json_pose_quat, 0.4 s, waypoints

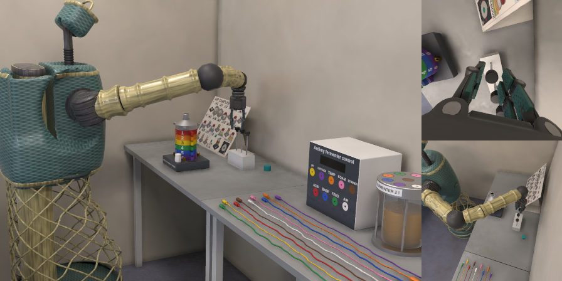R 860 -129 201, 0 0 -100, 84 -54 0, 37. Base. Camera -618 -2487 780, 48 85 -23, 87 -49 2
{"arm": {"position": [0.860, -0.129, 0.201], "rotation": [0.000, -0.877, -0.481, -0.001], "gripper": 0.037}, "base": [0.000, 0.000, 0.000]}

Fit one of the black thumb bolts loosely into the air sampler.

{"arm": {"gripper": 0.014}}
